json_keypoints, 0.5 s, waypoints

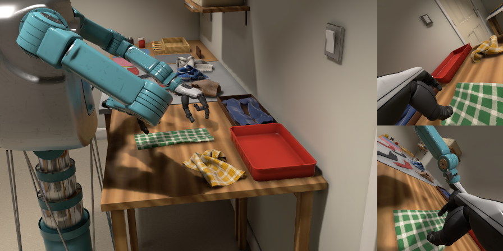R 337 59 65, 20 28 -94, 75 57 33, 29, tips 16 16 124, 15 77 126, 6 43 74. L 516 97 63, 21 -27 -94, -76 55 -34, 29, tips 16 -17 124, 15 -77 125, 6 -43 74. Base. Camera 193 -1321 603, 18 91 -37, 98 -21 -3
{"right": {"points": [313.2, 25.2, 177.8, 318.5, 44.7, 57.0, 355.5, 72.6, 73.1], "thumb": [15.7, 16.2, 124.5], "index": [15.3, 76.9, 125.5], "middle": [6.3, 43.5, 73.8]}, "left": {"points": [490.0, 130.4, 175.2, 497.2, 110.9, 54.5, 534.2, 84.1, 70.9], "thumb": [15.7, -16.6, 124.1], "index": [15.3, -76.8, 125.1], "middle": [6.2, -43.5, 74.1]}, "base": [0.0, 0.0, 0.000]}

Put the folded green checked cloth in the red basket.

{"right": {"points": [342.5, -9.8, 183.8, 336.2, 14.1, 63.8, 379.5, 33.9, 75.5], "thumb": [15.5, 15.4, 124.5], "index": [15.3, 77.0, 125.5], "middle": [6.3, 42.7, 74.2]}, "left": {"points": [470.7, 168.5, 183.4, 465.9, 145.7, 63.2, 508.1, 125.1, 75.2], "thumb": [16.2, -16.5, 123.8], "index": [15.4, -76.9, 125.1], "middle": [6.2, -43.5, 74.2]}}
